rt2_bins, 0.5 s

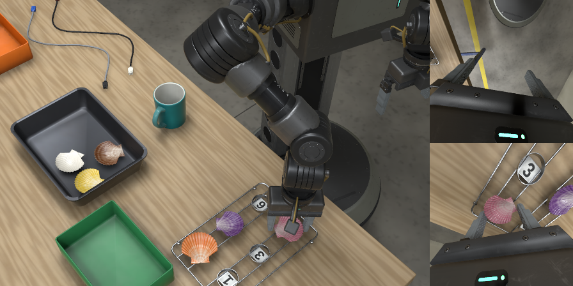R 479 -398 34, -3 -4 -100, -41 -91 5, 67. L 380 -72 194, 0 0 -100, 0 100 0, 110. Base. Camera 997 -795 1111, -57 25 -78, 41 91 -1

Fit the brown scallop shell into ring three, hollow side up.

0 128 128 129 128 128 128 65 128 128 128 128 128 128 0 128 128 128
